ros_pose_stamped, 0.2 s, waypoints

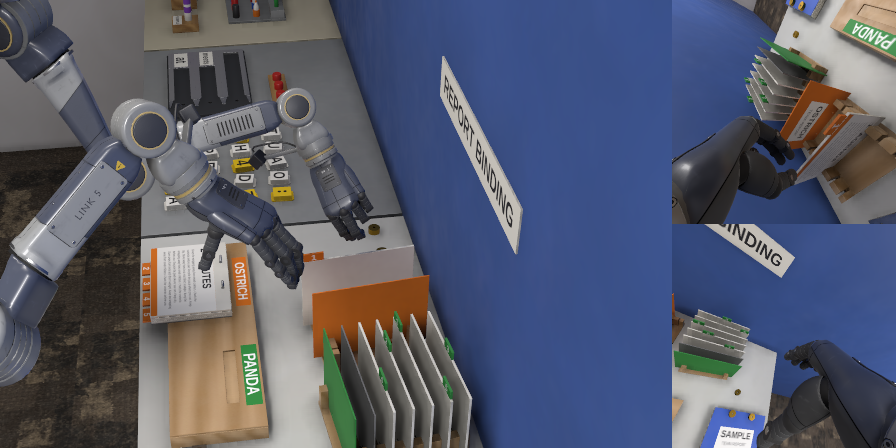R 539 -204 1318, 0 0 -100, 100 0 0, 96, tips 15 -12 123, 21 106 124, 4 106 125, -13 107 122, -28 104 102. L 629 236 1072, 40 27 -88, -32 94 14, 11, tips 15 -34 124, 24 -60 126, 6 -60 125, -10 -40 66, -21 -39 60. Base. Camera 779 -1235 2135, -10 81 -58, 99 12 0
right_pose: {position: {x: 0.5394, y: -0.2036, z: 1.3179}, orientation: {x: -0.707, y: -0.707, z: 0.000, w: 0.001}}
right_gripper: {position: 0.0960}
right_thumb: {thumb_x: 0.0149, thumb_y: -0.0120, thumb_z: 0.1231}
right_index: {index_x: 0.0211, index_y: 0.1056, index_z: 0.1242}
right_middle: {middle_x: 0.0039, middle_y: 0.1063, middle_z: 0.1253}
right_ring: {ring_x: -0.0126, ring_y: 0.1067, ring_z: 0.1216}
right_little: {little_x: -0.0282, little_y: 0.1044, little_z: 0.1022}
left_pose: {position: {x: 0.6290, y: 0.2359, z: 1.0720}, orientation: {x: -0.143, y: 0.958, z: 0.107, w: 0.225}}
left_gripper: {position: 0.0114}
left_thumb: {thumb_x: 0.0153, thumb_y: -0.0336, thumb_z: 0.1243}
left_index: {index_x: 0.0237, index_y: -0.0596, index_z: 0.1256}
left_middle: {middle_x: 0.0063, middle_y: -0.0604, middle_z: 0.1253}
left_ring: {ring_x: -0.0098, ring_y: -0.0398, ring_z: 0.0661}
left_little: {little_x: -0.0215, little_y: -0.0388, little_z: 0.0596}
base: {forward: 0.0000, left: 0.0000, turn_left: 0.000}

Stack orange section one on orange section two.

right_pose: {position: {x: 0.5392, y: -0.2031, z: 1.3180}, orientation: {x: -0.707, y: -0.707, z: 0.001, w: 0.001}}
left_pose: {position: {x: 0.6368, y: 0.2357, z: 1.0592}, orientation: {x: -0.173, y: 0.966, z: 0.044, w: 0.186}}
left_gripper: {position: 0.0115}
left_thumb: {thumb_x: 0.0154, thumb_y: -0.0342, thumb_z: 0.1243}
left_ring: {ring_x: -0.0098, ring_y: -0.0397, ring_z: 0.0661}
left_little: {little_x: -0.0209, little_y: -0.0389, little_z: 0.0590}
